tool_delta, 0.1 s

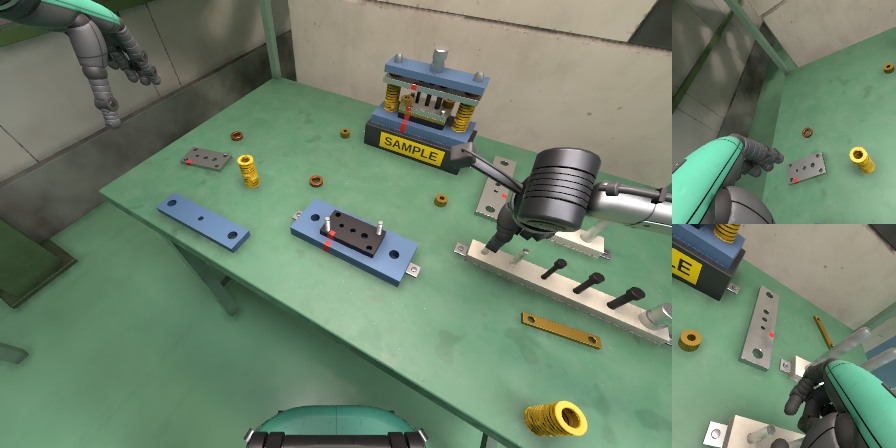R 276 384 272, 1 100 0, 72 -1 69, 12, tips 17 28 107, 17 66 108, 6 44 74, -10 40 66, -21 39 59. L -282 197 380, 0 100 -1, 0 -1 -100, 96, tips 15 12 123, 21 -106 124, 4 -106 125, -13 -107 122, -28 -104 102. Base. Head 0 44. Camera 458, 0 79 62, 100 0 0

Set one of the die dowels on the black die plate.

R502501506500500499501t500500500i499500500m500500500r500499499l500500500 L500500500 B500500500
